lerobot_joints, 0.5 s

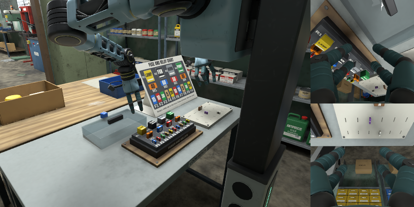R joints 62 84 -92 132 -97 83 -42, 241 -300 203, -35 1 -94, 0 -100 -1, 59, tips 19 -37 131, 19 38 131, -19 38 131, -19 -38 131. L joints 76 27 -109 95 -95 61 33, 391 43 132, -13 -15 -98, 81 -59 -2, 34, tips 19 25 131, 19 -25 131, -19 -25 131, -19 24 131. Torso joints 862. Base. Camera -220 600 491, 62 -69 -38, -74 -67 0
{"right_j1.pos": 62.3, "right_j2.pos": 84.1, "right_j3.pos": -92.1, "right_j4.pos": 131.6, "right_j5.pos": -96.5, "right_j6.pos": 83.2, "right_j7.pos": -42.2, "right_grip.pos": 53, "right_thumb_x.pos": 19.0, "right_thumb_y.pos": -37.3, "right_thumb_z.pos": 130.9, "right_index_x.pos": 18.6, "right_index_y.pos": 37.6, "right_index_z.pos": 131.0, "right_middle_x.pos": -18.6, "right_middle_y.pos": 37.7, "right_middle_z.pos": 131.2, "right_ring_x.pos": -18.6, "right_ring_y.pos": -37.9, "right_ring_z.pos": 131.1, "left_j1.pos": 75.7, "left_j2.pos": 26.6, "left_j3.pos": -109.0, "left_j4.pos": 95.2, "left_j5.pos": -95.4, "left_j6.pos": 60.6, "left_j7.pos": 33.2, "left_grip.pos": 31, "left_thumb_x.pos": 18.8, "left_thumb_y.pos": 25.4, "left_thumb_z.pos": 130.8, "left_index_x.pos": 18.6, "left_index_y.pos": -25.2, "left_index_z.pos": 131.1, "left_middle_x.pos": -18.6, "left_middle_y.pos": -24.6, "left_middle_z.pos": 130.7, "left_ring_x.pos": -18.6, "left_ring_y.pos": 24.3, "left_ring_z.pos": 130.7, "t1.pos": 861.8, "forward.pos": 0.0, "left.pos": 0.0, "turn_left.pos": 0.0}

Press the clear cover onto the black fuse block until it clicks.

{"right_j1.pos": 62.3, "right_j2.pos": 84.1, "right_j3.pos": -92.1, "right_j4.pos": 131.6, "right_j5.pos": -96.6, "right_j6.pos": 83.2, "right_j7.pos": -42.2, "right_grip.pos": 53, "right_thumb_x.pos": 19.0, "right_thumb_y.pos": -37.5, "right_thumb_z.pos": 130.9, "right_index_x.pos": 18.6, "right_index_y.pos": 37.5, "right_index_z.pos": 131.0, "right_middle_x.pos": -18.6, "right_middle_y.pos": 37.6, "right_middle_z.pos": 131.2, "right_ring_x.pos": -18.6, "right_ring_y.pos": -37.5, "right_ring_z.pos": 130.9, "left_j1.pos": 77.0, "left_j2.pos": 26.9, "left_j3.pos": -109.4, "left_j4.pos": 93.3, "left_j5.pos": -101.0, "left_j6.pos": 62.4, "left_j7.pos": 55.9, "left_grip.pos": 31, "left_thumb_x.pos": 18.8, "left_thumb_y.pos": 25.3, "left_thumb_z.pos": 130.8, "left_index_x.pos": 18.6, "left_index_y.pos": -25.4, "left_index_z.pos": 131.1, "left_middle_x.pos": -18.6, "left_middle_y.pos": -24.1, "left_middle_z.pos": 130.0, "left_ring_x.pos": -18.6, "left_ring_y.pos": 24.1, "left_ring_z.pos": 130.1, "t1.pos": 861.8, "forward.pos": -0.1, "left.pos": -0.1, "turn_left.pos": 0.0}
